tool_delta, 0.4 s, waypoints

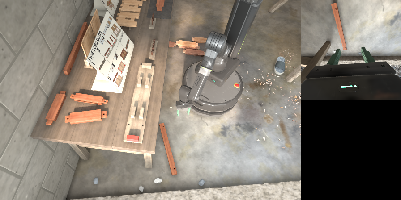R 217 1394 799, 2 98 -17, 99 0 16, 66. Base. Camera 1849, -1 83 55, 100 2 0

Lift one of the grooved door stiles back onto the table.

R508495563500500500500
